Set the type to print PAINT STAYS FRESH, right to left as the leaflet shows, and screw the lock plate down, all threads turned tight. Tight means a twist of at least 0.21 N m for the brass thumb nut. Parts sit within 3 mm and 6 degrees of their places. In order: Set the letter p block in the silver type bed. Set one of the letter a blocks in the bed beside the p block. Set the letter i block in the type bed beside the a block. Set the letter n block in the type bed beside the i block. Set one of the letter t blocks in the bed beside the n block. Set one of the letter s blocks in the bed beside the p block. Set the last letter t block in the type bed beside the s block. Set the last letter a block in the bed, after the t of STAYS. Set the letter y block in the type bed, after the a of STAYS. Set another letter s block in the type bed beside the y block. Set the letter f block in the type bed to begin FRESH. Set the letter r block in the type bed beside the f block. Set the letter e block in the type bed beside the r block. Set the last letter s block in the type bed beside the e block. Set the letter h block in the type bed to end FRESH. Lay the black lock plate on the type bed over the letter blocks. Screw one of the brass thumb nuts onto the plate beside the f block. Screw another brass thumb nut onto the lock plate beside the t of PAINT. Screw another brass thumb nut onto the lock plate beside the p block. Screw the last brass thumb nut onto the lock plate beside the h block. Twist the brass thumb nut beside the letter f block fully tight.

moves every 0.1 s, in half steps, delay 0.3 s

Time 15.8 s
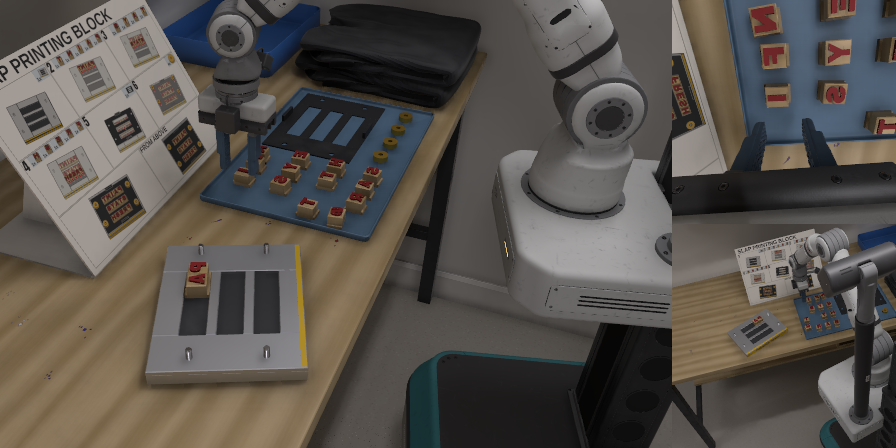C536 R473650500500600499595500468038e544533496

hold
hold
hold
hold
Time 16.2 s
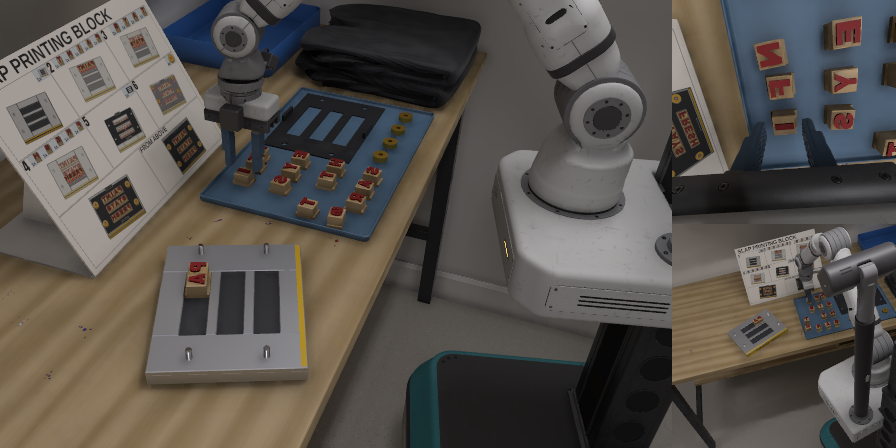C536 R473652503501600500594499466038e543534497

R500512497
R500526497500500500494
R500528500
R500520500
R500510500
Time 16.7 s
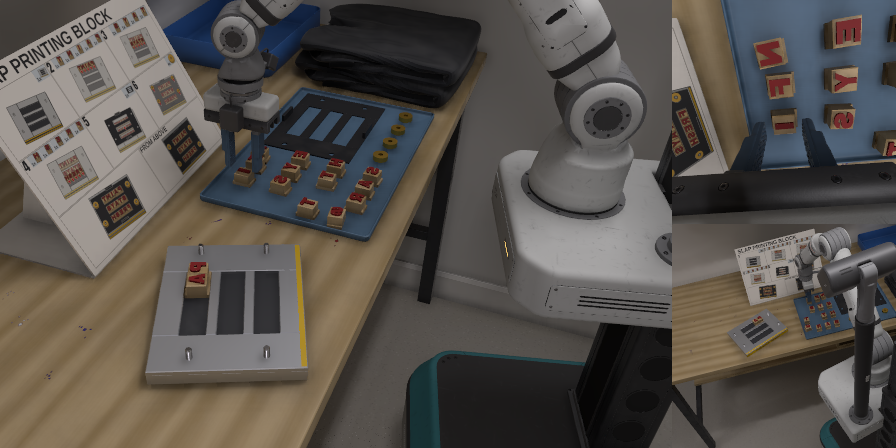C536 R473654503501600500594499466038e542535497

hold
hold
R501498501500500500487
hold
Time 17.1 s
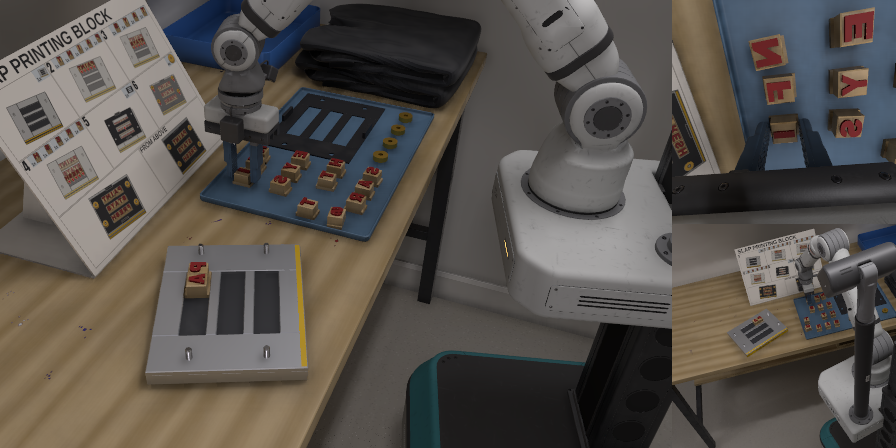C536 R473657503501600500594499466032e540536497

R500500500
hold
hold
hold
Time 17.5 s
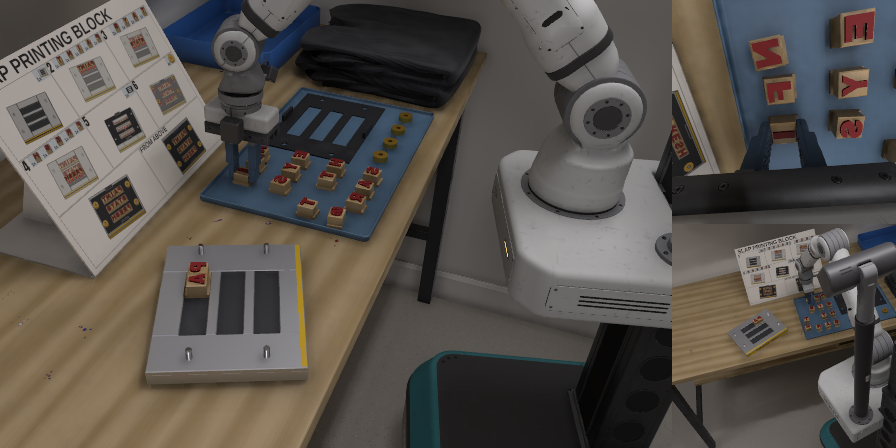C536 R473657503501600500594499466025e541536497

R500482500
R501464499
R502446496
R499442487500498500500
R494456462500494500500
R493476430500488500500
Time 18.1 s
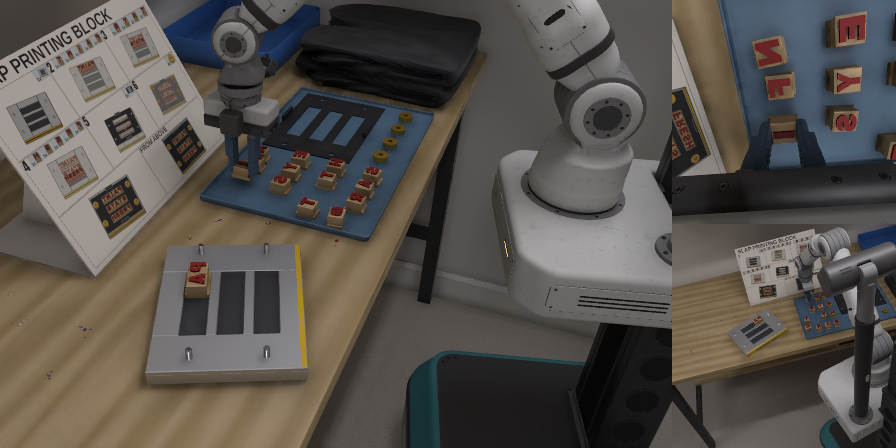C536 R473649502500600500594500466025e544533497

R491492399500484500500
R489496379500482500500
R488500369500480500500
R486500368499480501500
